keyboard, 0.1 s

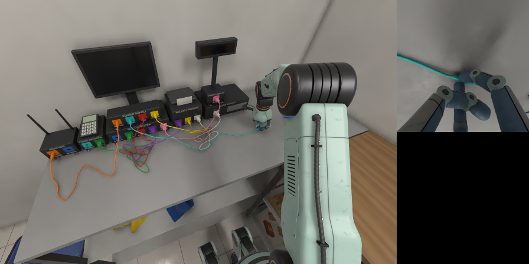R 330 588 582, 20 98 8, 90 -22 38, 16, tips 0 28 102, 10 -2 143, -10 -1 144. Base. Head -21 47. Camera 603, 0 73 68, 100 0 0

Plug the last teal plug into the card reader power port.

> a1 r7 s1 q1 z4
